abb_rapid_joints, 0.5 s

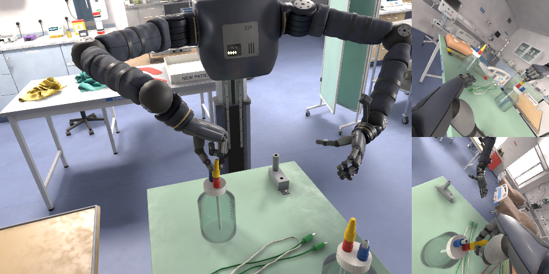R joints 90 50 -100 90 123 -51 -72, 560 -168 230, 21 7 -98, -7 100 5, 0, tips 12 36 123, 17 56 126, 7 45 63, -10 43 56, -22 42 51. L joints 64 65 -114 100 48 32 93, 460 171 143, -7 -96 -26, -100 7 -1, 96, tips 15 30 112, 21 -124 112, 4 -124 114, -13 -125 110, -29 -120 89. Torso joints 770. Base. Camera 1173 -233 652, -87 7 -48, 12 99 -8
T_ROB_R: MoveAbsJ [90.0,49.9,-99.5,89.7,123.0,-51.3,-72.4], vmax, fine, tool0;
T_ROB_R: g_MoveTo 0.0;
T_ROB_R: Set_thumb [11.8,35.6,123.4];
T_ROB_R: Set_index [16.5,56.1,125.8];
T_ROB_R: Set_middle [6.8,44.6,62.9];
T_ROB_R: Set_ring [-10.3,43.2,56.0];
T_ROB_R: Set_little [-22.2,41.8,51.2];
T_ROB_L: MoveAbsJ [64.3,65.1,-113.8,99.5,48.3,32.1,93.4], vmax, fine, tool0;
T_ROB_L: g_MoveTo 96.0;
T_ROB_L: Set_thumb [14.9,30.4,112.5];
T_ROB_L: Set_index [20.8,-123.5,112.0];
T_ROB_L: Set_middle [3.9,-124.3,113.8];
T_ROB_L: Set_ring [-12.6,-125.1,110.2];
T_ROB_L: Set_little [-29.1,-120.4,89.0];
Set_torso [770.2];
Set_base [0.0,0.0,0.0];

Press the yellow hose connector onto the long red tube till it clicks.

T_ROB_R: MoveAbsJ [86.7,48.6,-99.5,86.7,123.1,-50.8,-75.1], vmax, fine, tool0;
T_ROB_R: Set_thumb [19.5,66.9,108.2];
T_ROB_R: Set_index [22.4,22.8,107.6];
T_ROB_R: Set_middle [6.7,44.6,62.7];
T_ROB_R: Set_ring [-10.4,43.5,55.6];
T_ROB_R: Set_little [-21.4,41.8,50.4];
T_ROB_L: MoveAbsJ [64.8,64.4,-114.0,98.7,48.1,32.0,94.4], vmax, fine, tool0;
T_ROB_L: Set_thumb [14.4,31.2,111.9];
T_ROB_L: Set_index [20.7,-123.2,112.5];
T_ROB_L: Set_middle [3.8,-124.5,113.7];
T_ROB_L: Set_ring [-12.7,-125.3,110.1];
T_ROB_L: Set_little [-29.0,-120.6,88.8];
Set_torso [768.8];
